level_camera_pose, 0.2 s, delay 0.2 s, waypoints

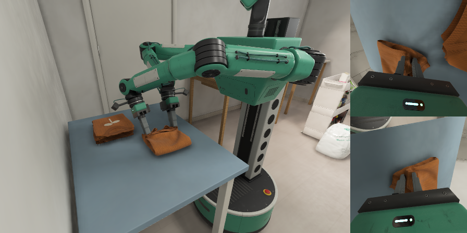R -6 392 713, 18 86 -48, 41 -51 -76, 20. L -123 393 648, 35 86 -38, -37 50 78, 20. Base. Camera 433, 0 44 90, 100 0 0
R498598428518586452541449424020 L469598412535586462463550578020 B500500500

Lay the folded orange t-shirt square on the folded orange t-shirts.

R500597425515589457543456421040 L471597409532589467461544581040
